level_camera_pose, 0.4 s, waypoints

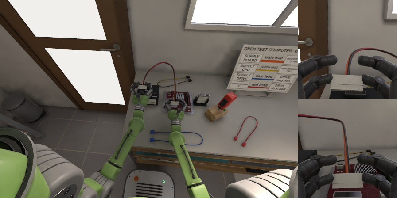R 170 642 450, 10 0 100, 100 0 -10, 31, tips 18 -23 130, 18 23 130, -18 31 132, -18 -31 132. L -38 547 507, 10 -17 98, 100 0 -10, 31, tips 18 23 131, 18 -24 130, -18 -32 132, -18 31 132. Base. Camera 1587, 0 81 58, 100 0 0
R542660362510500600600500490031t500500500i500500500m500500500r500500500 L491637377510483598600500490031t500500500i500500500m500500500r500500500 B500500500

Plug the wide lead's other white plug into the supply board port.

Rm500466481r500535480 L490637377509482598600500490031m500535481r500465481
